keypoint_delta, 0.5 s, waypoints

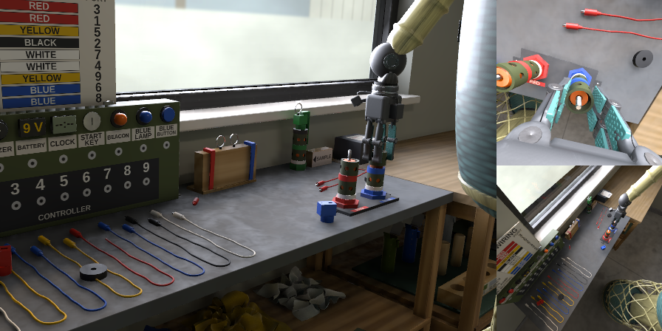R 345 300 1378, 0 100 0, 73 0 68, 40. Base. Camera 423, 1 24 97, 100 -5 0

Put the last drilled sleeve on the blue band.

R500508501507499506493499493 B500500500
